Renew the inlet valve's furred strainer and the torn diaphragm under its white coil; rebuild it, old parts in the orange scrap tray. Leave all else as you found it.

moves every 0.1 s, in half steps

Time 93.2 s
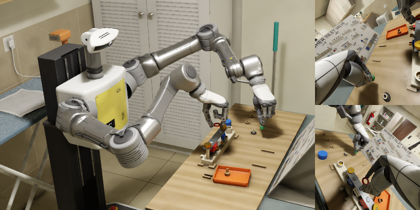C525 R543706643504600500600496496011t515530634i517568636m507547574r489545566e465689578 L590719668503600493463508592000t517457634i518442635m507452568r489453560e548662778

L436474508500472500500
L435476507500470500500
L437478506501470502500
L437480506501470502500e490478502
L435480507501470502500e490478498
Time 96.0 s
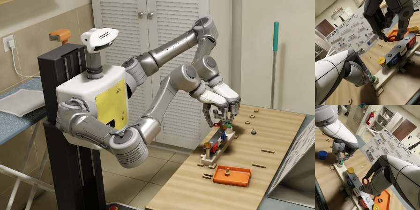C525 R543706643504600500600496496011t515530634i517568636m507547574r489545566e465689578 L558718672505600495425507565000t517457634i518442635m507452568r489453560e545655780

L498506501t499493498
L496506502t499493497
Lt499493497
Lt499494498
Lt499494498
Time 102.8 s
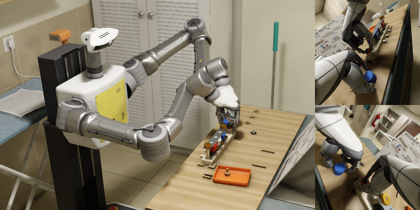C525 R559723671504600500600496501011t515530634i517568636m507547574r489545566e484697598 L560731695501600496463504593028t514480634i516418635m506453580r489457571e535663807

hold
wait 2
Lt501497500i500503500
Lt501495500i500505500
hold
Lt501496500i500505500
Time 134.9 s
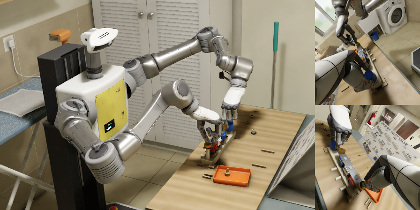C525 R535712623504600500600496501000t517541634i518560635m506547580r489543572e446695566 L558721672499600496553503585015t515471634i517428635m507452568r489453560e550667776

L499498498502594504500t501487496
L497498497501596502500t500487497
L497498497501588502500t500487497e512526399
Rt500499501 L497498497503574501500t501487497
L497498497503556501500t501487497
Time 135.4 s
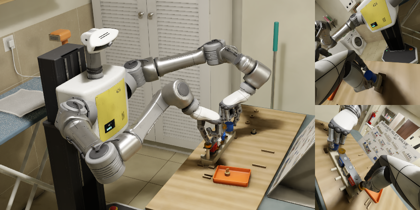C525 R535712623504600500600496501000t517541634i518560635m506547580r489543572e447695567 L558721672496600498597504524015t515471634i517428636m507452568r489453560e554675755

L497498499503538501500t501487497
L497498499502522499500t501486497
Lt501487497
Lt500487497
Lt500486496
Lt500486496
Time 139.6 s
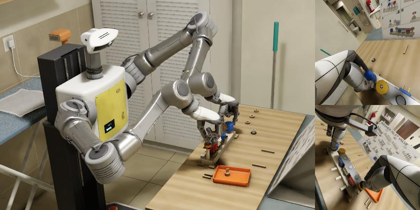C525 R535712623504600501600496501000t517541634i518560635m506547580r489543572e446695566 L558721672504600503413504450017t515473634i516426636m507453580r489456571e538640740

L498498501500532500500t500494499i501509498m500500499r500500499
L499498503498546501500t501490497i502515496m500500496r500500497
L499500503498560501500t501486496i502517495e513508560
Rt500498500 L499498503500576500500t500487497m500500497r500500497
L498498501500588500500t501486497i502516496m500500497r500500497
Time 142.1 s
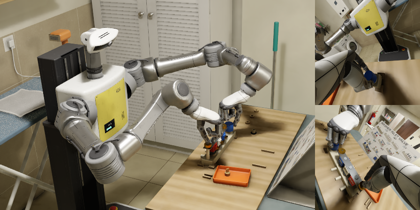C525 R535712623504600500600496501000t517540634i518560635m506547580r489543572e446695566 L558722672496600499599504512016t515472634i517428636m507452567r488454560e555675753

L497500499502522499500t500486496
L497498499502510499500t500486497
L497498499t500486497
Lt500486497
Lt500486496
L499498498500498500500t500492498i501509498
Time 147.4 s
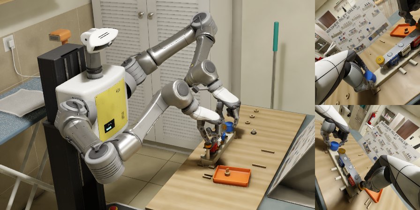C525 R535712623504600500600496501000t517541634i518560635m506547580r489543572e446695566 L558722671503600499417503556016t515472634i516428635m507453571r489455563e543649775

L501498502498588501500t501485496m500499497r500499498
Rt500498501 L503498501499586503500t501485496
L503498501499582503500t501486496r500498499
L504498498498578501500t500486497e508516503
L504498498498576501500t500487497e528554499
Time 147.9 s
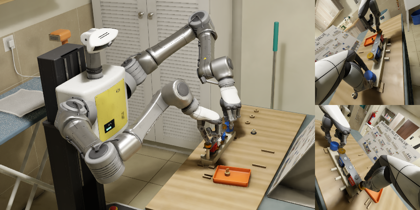C525 R535712623504600500600496501000t517541634i518560635m506547580r489543572e446695566 L558722672501600498478503597015t515471634i516427635m507452568r489453560e541650783

L502498499498574501500t500486497
L499498498498568501500t500485497
L494498496499558503500t500488497i502511497
L492498497501540502500t500488497i502512497
L491498500501524502500t500487497i502513497
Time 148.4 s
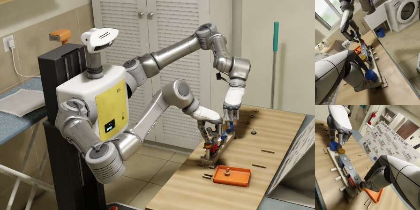C525 R535712623504600500600496501000t517540635i518560635m506547580r489543572e447695566 L559722672499600496536504593016t515471634i516427635m507452568r489453560e548663780

L494498501501512502500t500486496
L497498499t500485496i502512497
Lt500486496
Rt500499500 Lt500486496
R497500499t499496500i499503500 Lt500491498i501507498
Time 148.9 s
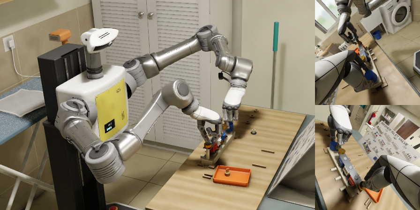C525 R535712623504600500600496501000t517541635i518560635m506547580r489543572e446695566 L559722672498600496541504591015t515471634i516428635m507452568r489453560e548664779

R497490499t499492500i499506500 Lt500498500i500501500
R496482500499500498500t498487500i499509500 Lt500501500i500499500
R494478501499498498500t498488499i499511500
R489484500500494500500t498491499i499512500 L496494500i500499500
R487490501500492500500 L497486499t500500499i500499500
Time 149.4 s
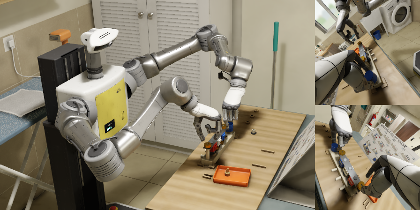C525 R534708623504600500600496503019t514525634i516574635m506547580r489543572e446693566 L558721672498600496541504591019t515474634i516426635m507452568r489453560e548664779

R487496501500494500500t500498500 L498474501t500503500i500496500
Ri500501500 L498462501t499507500i500493500m500501505r500502504
L497456499500496500500t499506500m500501506r500501505
L496458495500490500500t499504500m500500506r500501506
L492462491500482500500t500501500m500500507r500501506
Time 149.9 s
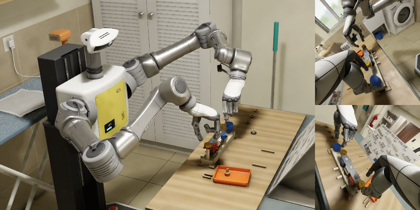C525 R533708623504600500600496505021t514524634i517577635m506547580r489543572e445693566 L558712671498600496537504593029t513481634i516419635m507453574r489454566e547661779

L487466480500476500500t500499500m500500506
L481470471500470500500i500499500r500502504e487462486
L477480462499468498500m500500502
L476488460499470498500
L478496464500474500500
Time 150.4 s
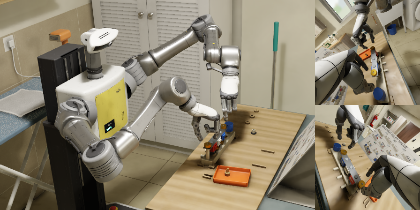C525 R533708623504600500600496505021t514524634i517577635m506547580r489543572e445693566 L553707662499600497512504599028t514480634i516418635m507453580r489457571e544652776

R498498501 L480502469498478501500
L482506475497484499500
L486506482
hold
L497500499
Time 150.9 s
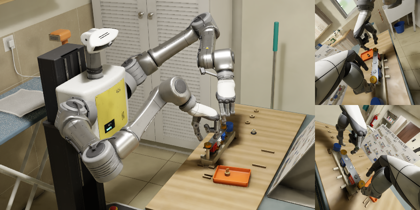C525 R533708623504600500600496505021t514524634i517577635m506547580r489543572e445693566 L550708657500600496502504600028t514480634i516418635m507453580r489457571e543648772

hold
hold
R498506501t500502500i499498500 L498506501t500497500i500502500e499498494
R498514501500498500500t500503500i500498500r500500499 L498514501500498500500t501495500i501504500
R498522501t500504500i500496500m501500497r500500497 L498520501
R498522501t500501500i500499500m501500500r500500499 L499524503t501496500i500504500
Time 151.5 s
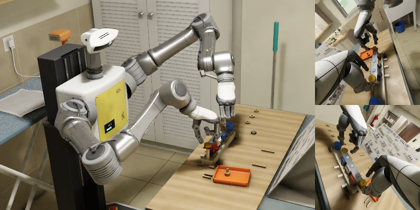C525 R533712623504600500600496506017t515528634i517574635m507547578r489543570e444695566 L551711657500600496501504600022t514476634i517421635m507453580r489457571e543648771

R499520503t500502500i500497500 L499522503t501497500i500504500
R499514503t500499500i499500500r500500502 L498514501i499504500
R498508501r500500501 L498506501t500497500i500503500
Rt500499500i500501500 Lt500500501i499500500
Lt500499500i500502500
Lt500501500i500501500
Rt500501500i500498500 Lt500497500
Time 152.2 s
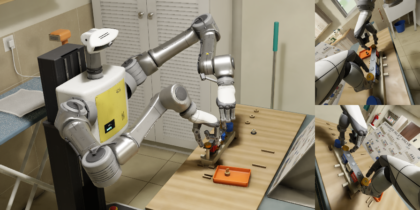C525 R533714623504600500600496506017t515527634i516574635m507547580r489543571e444697565 L551714657500600496502504600017t515472634i516426635m507453580r489457571e544650771

Rt501504500i500495500 L498500501502498499500t501495500i500504500
R498498501500498500500
R498498501500496500500t501504500i500495500 L496498502500496500500t500499500i500505500
R498498501500494500500t500498500i500495500 L496498502500494500500i500505500
R498498501499490498500i500495500 L498498501500492500500i500505500
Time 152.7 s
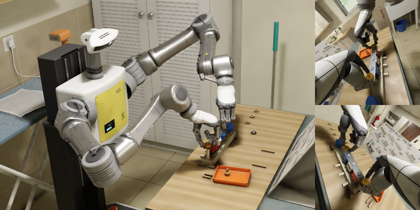C525 R533714623504600500600496508012t515530634i517569636m507547580r489543571e444697565 L551714657500600496499504600012t515470635i516431635m507453580r489457571e543649771

R498498501499486498500t500501500i500499500 L498498501500488500500i500505500
R498498501500478500500t501508499i501494498m499500499r500500499 L498498501500478500500t501493499i501504499
R496498502500470500500t501512498i502490497m500500496r500500497 L496498502499468498500t501487497i501508497m500500497r500499497
R497498503500456500500t500508498i501492497 L498498501499456498500t502483495i502513495r500500497
R497498503500444500500t500508498i501491497m500500496r500500497 L496498502500444500500t502484495m500500496r500500497
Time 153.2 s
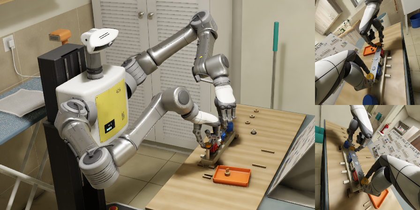C525 R533714623504600501595496532010t515530634i517567636m507547577r489543569e442698564 L551714657501600497476504597010t515469634i517434635m507453578r489456569e542646771

R499498503500438500500t500509498i501490497m500500497r500500497 L498498501500438500500t501483496i502513496m500500497r500500497
R498498501502436499500t501511498i502489497m500500497r500500497 L497498499497436499500t501484496m500500497r500500497e497486469
R498498501503436501500t501512497i502488496m500500497r500500497 L497498499499436498500t501484496m500500497r500500497
R496498502500436500500t501514497i502486496m500500497r500501497 L496498502500436500500t501484495m500500497r500499497
R497498503500438500500t501514496i502485495m500500497r500501497 L497498499500436500500t501484495m500500497r500499497
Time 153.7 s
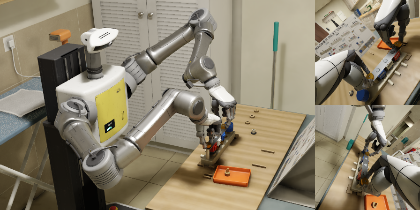C525 R533714623503600503563496577010t515531634i517567635m507547572r489544564e445699566 L551714658503600497428504569010t515469635i517434635m507452573r489456564e540642764

R496498502500436500500t501514496m500500497r500501497 L497498499500436500500t501484496m500500497r500499497e487476436
R498498501500436500500t501514496m500501497r500501498 L497498499502436499500t501484496m500500497r500499498
R498498501500436500500t501514496r500501498 L496498500502436499500t501484496m500500497
R496498502498438501500t501514496m500501498r500501499 L496498500502436499500t501484496m500499498r500498499
R496498502498436501500t501514496r500501499 L497498499502436499500t501484496m500499498e477480423
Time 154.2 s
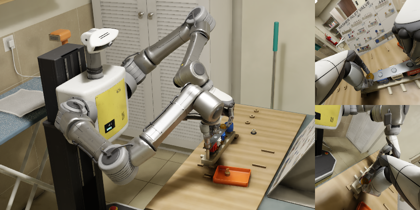C525 R533714623501600505512495599010t515531634i517567635m507548568r489546561e457700573 L551714658504600498402504520010t515469635i517434635m507452569r489454561e536636749

R496498502498436501500t501514496e553474536 L497498499502436499500t501484496
R496498502498438501500t501514496e545452533 L496498500502438499500t502483495
R498498501498446501500t501514496e532442528 L496498500502444499500t502483495
R498498501498456501500t501514496e531446526 L497498499503454501500t502483495
R497498499498468501500t501514496e522460521 L497498499503466501500t501484496
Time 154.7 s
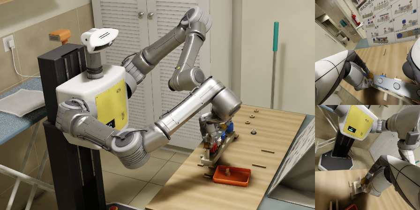C525 R533714624499600504462496592010t515531634i517566635m507548567r489546560e467690580 L551714658504600501405504470010t515468634i517434635m507451567r489453560e531632733

R496498500500478500500t501514496 L497498499500478500500t501484496
Rt500514497i502486496 L497498499500488500500t501484496
Rt501514496 L497498499t501484495
Rt501514496 Lt501484495
Rt501515496 Lt501483495
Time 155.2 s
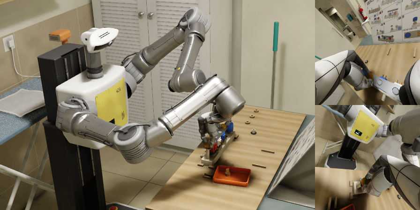C525 R532714624498600504452495588011t515531634i517566636m507548567r489546560e468687581 L551714658504600501409504459010t515468635i517434635m507451567r489453560e530632730

R498498501500500500500t501514496 L498498501500500500500t501484496
Rt501514496 Lt501484496
Rt500514496 Lt501484496
Rt500514496 Lt501484496
Rt500512497i502487496 Lt501486496i502511496
R497498499500504500500t500505499i501495499 L497498499501504502500t501494499i501505499
R497498499498512501500t500499500i500501500 L497498499501510502500t500501500i500499500
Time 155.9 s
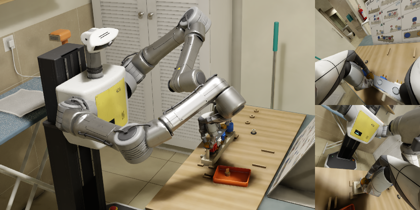C525 R532714623498600505453495588011t515530634i516567636m507548567r489546560e468687581 L551714658504600501408504461011t515469635i517433636m507451567r489453560e530632730

R497496499498532501500 L497498499501530502500
R498496501498556501500t500499500 L497496499500554500500t500501500
R498496501499582498500t500499500i500500499e432498449 L496496502500582500500t500501500i500499500
R498496501499602498500t500497500i500502500 L497498503500600500500t500502500i500498500e539526603
R498494501501612497500t499497500i499504500 L498498505499612503500t500504500i500495500m500500502r500501502
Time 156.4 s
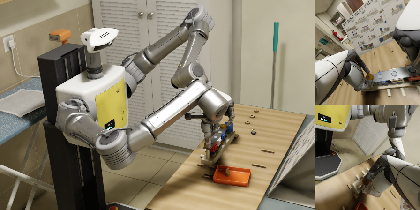C525 R532714623500600503515497599015t515528634i516571636m507548567r489546560e455686572 L551714657504600500403504523015t515472635i517430636m507451567r489453560e535634745

R498496501501614497500t500498500 L498498505499614503500m500501505r500502506e538546617
R501498502501616497500t500501500i500502500m500500501r500499501 L500498504498614501500t500501500m500501506r500503507
R499496503503614497500t500501500i500502500m500499506r500498505 L500498504498614501500m499500506r500502507
R497496503502604495500r500497507 L502498504498606501500t500499500m499499505r500501505e509528561
R497496503502594495500m499499506r500498507 L501498502496594502500
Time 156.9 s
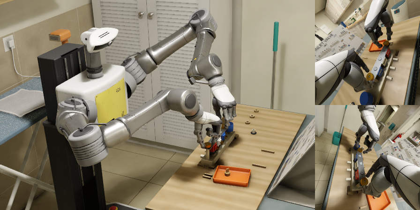C525 R533714623502600501590498544017t515528634i516574636m507547573r489543566e436677564 L551714657503600498465503593018t515473635i517426636m507452576r489456570e541644769

R497498503500588496500r500500506 L502498499497586503500m500500502e523548518
R499498503501588497500 L502498499499586503500m500500502r500500501e546594506
R502498504499590498500m500500502 L501500502499590503500m500500502e558626488
R502496504499596498500m500500502r500500501 L499500503499596503500m500500502e553622462
R498496505499606498500m500500502 L497500503500606504500
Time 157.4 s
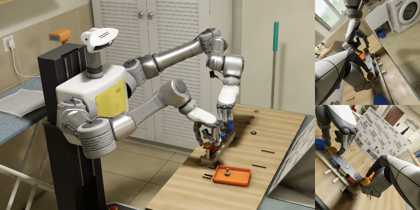C525 R533714623503600499593497465017t515527634i516575636m507546576r489544571e442673567 L551714657500600497542503591018t515473635i517426636m507452579r489456571e551664769

R497496503499614498500m500500502 L496498500502614504500m500501501
R497498503497614499500m500500502e593444573 L493500499502616504500m500501501e515552380
R499498503496604500500m500500503e573410582 L495500498501606502500
R497496503496586500500e551400582 L494500501501588502500
R497496503497564499500m500501502e535420570 L494498501503564501500e491506419
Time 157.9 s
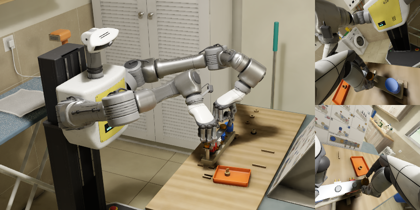C525 R532714623501600497532497405017t515527634i516575636m507546579r489544571e460657584 L551714658497600498597504525017t515473635i517426636m507453580r489456571e554676745

R499496503497542499500e521442552 L494500501503542501500
R498498501498522501500 L496500500503524501500
hold
R498498501500502500500e504496505
hold
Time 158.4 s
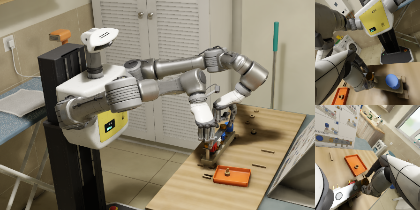C525 R533714623500600496518496402017t515527634i516575636m507547580r489544571e463649591 L551714657496600500599504510017t515473635i517426636m507453580r489456571e553677738

hold
Ri500498499 Lt500498500
Rt500503500i500494499e502498504 Lt501494500i500504500
R498500501500498500500t500504500i500494500e498490505 L498498501500498500500t501493500i500506500
R499498503500496500500t501504500e496486506 L498498501500496500500t501494500i500506500
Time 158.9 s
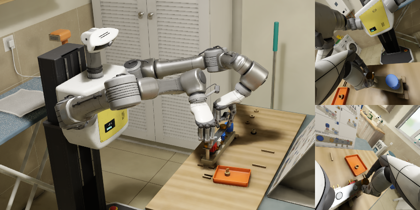C525 R533714623500600496519496402013t515529634i516570635m507547580r489544571e462647592 L551714657496600500599504511011t515468635i517430636m507453580r489456571e553676738

R498498501500494500500t500499500i501496500e495488504 L496498502500494500500t500499500i500506500
R498498501500490500500i501494500e493494499 L496498502500490500500t501495498i500504498
R497498499500486500500 L498498501500486500500t501489497i501509497m500500498r500500498e500496511
R496498502500478500500t500502500i500499500 L498498501500478500500t502483495i502513496m500500496r500500497
R496498502499470498500t501508499i501494498m500500499r500500499 L498496501497470499500t501483495i502514496r500500497
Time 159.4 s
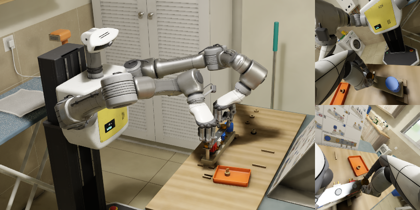C525 R533714623501600496532496405012t515529634i517566636m507547580r489544571e460645591 L551714657496600500597504525008t516467634i517432635m507453577r489456569e553675741

R498498501501454497500t501513497i501489496m500500496r500500497 L496498502497454499500t501484495m500500497r500500497
R498498501502440499500t501515496i502485495 L498498501500440500500t501484496m500500497r500500497e502486560
R498498501500428500500t501514496m500500497r500500497e450538441 L498498501500428500500t501484496m500500497r500500497
R498498501500420500500t501515496i503485495m500500497r500500497 L498496501498418501500t501484496m500500497r500500497
R498498501502416499500t501514496m500500497r500500497 L498498501497414499500t501484495m500500497r500499497
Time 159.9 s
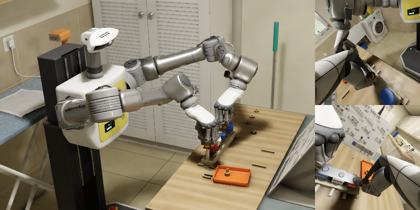C525 R533714623502600497580496440009t515531634i517566636m507547575r489544566e448651579 L551714657497600498566503575008t516467635i517432635m507453573r489456564e553671758

R498498501502414499500t501514496m500500497r500500497e432534449 L498498501497414499500t501484495m500500497r500499497e483456571
R498498501504414498500t501514497m500500497r500501497 L498496501497416499500t501484495m500500497r500499497
R498498501504414498500t501514497m500500497r500501497 L498496501497414499500t501484495m500499497r500499498
R498498501504414498500t501514496m500500497r500501497e454520474 L498498501497414499500t501484495
R498498501502414499500t501514496m500500497r500501498 L496496502497416499500t501484495r500498499
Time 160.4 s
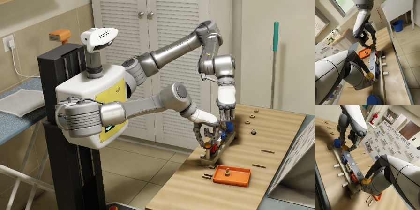C525 R533714623503600500599497512009t515531634i518566636m507547570r489545561e434658569 L551714658500600497496503600009t516467635i517433635m507452568r489454561e547657772

R498498501502414499500t501514496m500501497 L496496500497416499500t501484495
R500498500502416499500t501514496r500502499 L497498499497414499500t501483495
R497498499503416501500t501514496 L497498499497412499500t501484495
R498498501503414501500t501514496 L499498498500412500500t501483495e498480446
R498498501503414501500t501514496 L499498498500414500500t501484495
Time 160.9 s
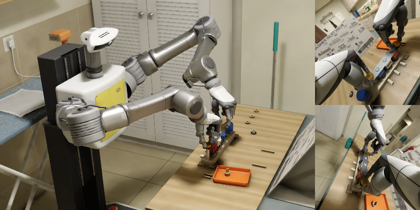C525 R533714623503600502570497571010t515531634i518566636m507548568r489547560e435663568 L551714658502600497434504575009t516467634i517433635m507452568r489453560e545651767

R498498501503414501500t501514496 L499498498502414499500t501484495
R496498502501414502500t501513496 L497498499502414499500t501484495e484468409
R496498502502412504500t501513497 L497498499504412498500t501484495
R496498502502414504500t501513497e590528541 L497496499504414498500t501484496
R498498501499416503500t501513497 L497498499504416498500t501484496
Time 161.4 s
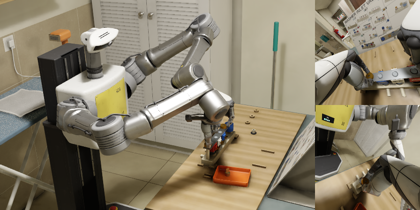C525 R533714623501600505494496600009t515532634i518566636m507548568r489547560e453674572 L551714658503600499400503502009t516467634i517433635m507452568r489453560e541643746

R497498503499426503500t501513497 L497498499502426499500t501484495
R496498502499438503500t501513496 L496498500502438499500t501484495e478490431
R496498502499456503500t501514496e548498536 L496498500504456500500t501484495
R496498502499472503500t501514496 L496498500504470500500t501484496
R496498502499486503500t501513496 Lt500484496
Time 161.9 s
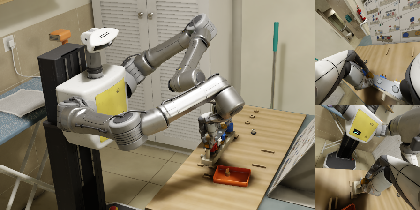C525 R532714623498600504454495589010t515531634i518566636m507548568r489547560e465675581 L551714658504600501408504461009t516467634i516432635m507452568r489453560e537640732

Rt501513496 L498498501t500484496
Rt501514496 Lt500484495
Rt501514497 Lt500484495
Rt501510497i501488496 L498498501t500488497i501510497
R498498501500504500500t500504499i500496499 L498498501500504500500t500496499i501503499
R498498501500512500500t500499500i500501500e494496496 L498496501500512500500t500501500i500499500
R498496501500534500500 L498496501501534502500
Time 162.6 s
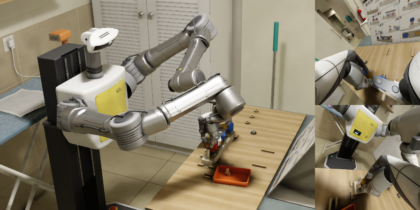C525 R532714623498600504454495589011t515530634i517566636m507548568r489547560e465675581 L551714657504600501408504462010t516468635i517431635m507452568r489453560e537640733

R498496501499560498500t500499500i500501500 L498496501501558502500t500501500
R498496501499586498500t500499500e423478453 L497498503500584500500i500499500
R499496503499604498500t499497500i500502500 L497496503500602500500t500502500i500497500
R499494503500614500500t499497500i500503499 L498496505500612500500t499505500i500495500m500500502r500501503e532538617
R499496503501614497500 L500498504498614501500t500504500m500503505r500503506
